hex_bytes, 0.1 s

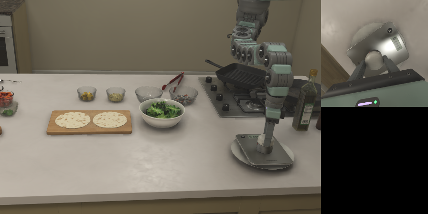R 457 737 1266, 0 100 -1, 22 1 97, 61. Base. Camera 831, 2 44 90, 100 -6 0

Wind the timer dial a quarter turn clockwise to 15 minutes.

8008008008027FF93498D800800800
